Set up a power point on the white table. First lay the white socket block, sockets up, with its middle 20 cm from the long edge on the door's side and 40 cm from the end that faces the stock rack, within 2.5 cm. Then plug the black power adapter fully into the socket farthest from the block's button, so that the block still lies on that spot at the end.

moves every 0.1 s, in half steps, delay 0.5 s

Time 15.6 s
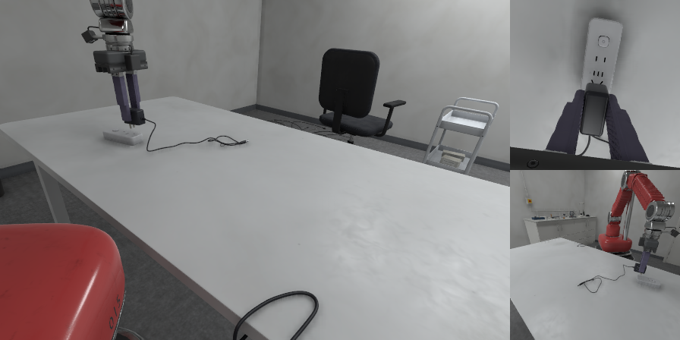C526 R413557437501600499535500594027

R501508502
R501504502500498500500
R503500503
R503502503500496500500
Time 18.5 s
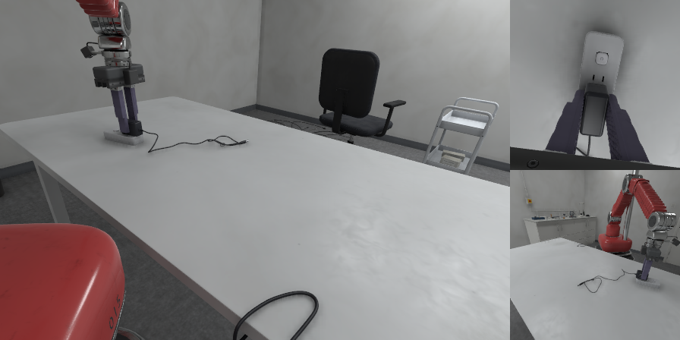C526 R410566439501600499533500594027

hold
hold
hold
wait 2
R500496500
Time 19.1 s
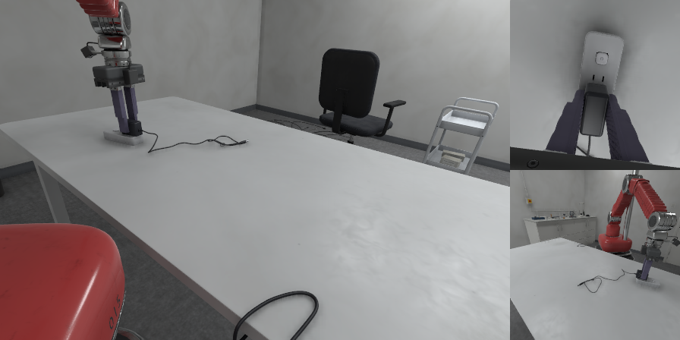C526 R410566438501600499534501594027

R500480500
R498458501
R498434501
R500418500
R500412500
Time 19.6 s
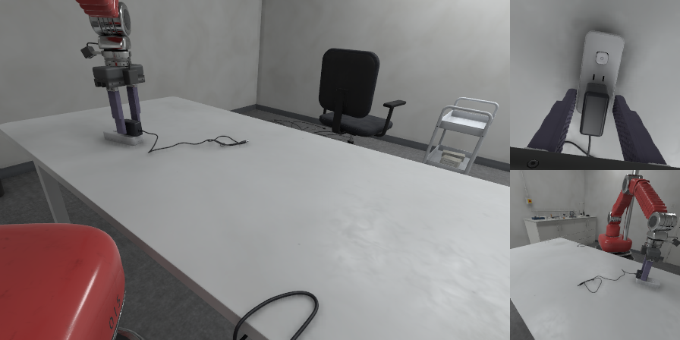C526 R410566438501600498534501594048

R500414500
R500424500
R500436500
R499462498500500500500
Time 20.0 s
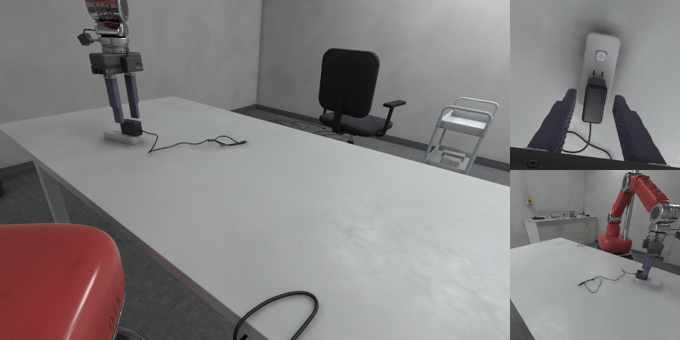C526 R410559438501600499534501594048

hold
R500498500
hold
R500498500
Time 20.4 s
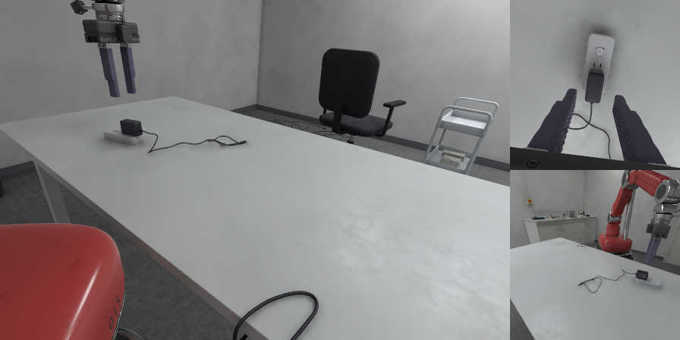C526 R410539438501600499534501594048

hold
hold
hold
hold
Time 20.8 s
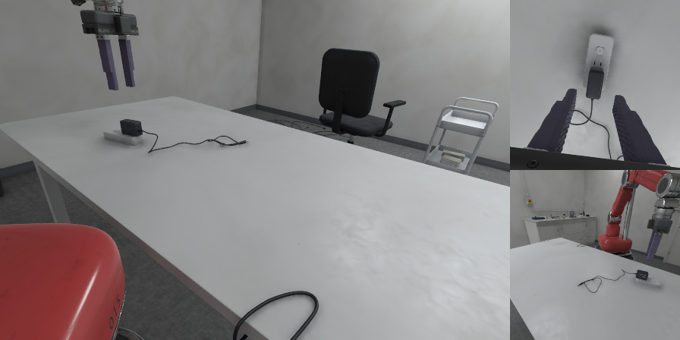C526 R410536438501600499534501594048

hold
hold
hold
hold
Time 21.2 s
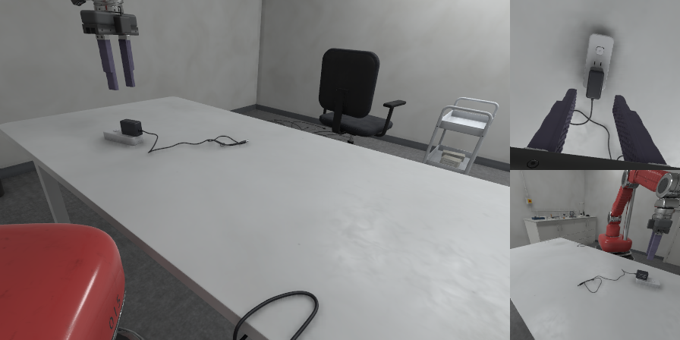C526 R410536438501600499534501594048

hold
hold
hold
hold
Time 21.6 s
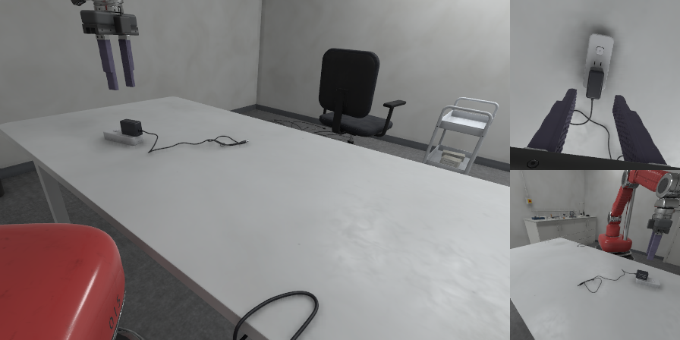C526 R410536438501600499534501594048

done
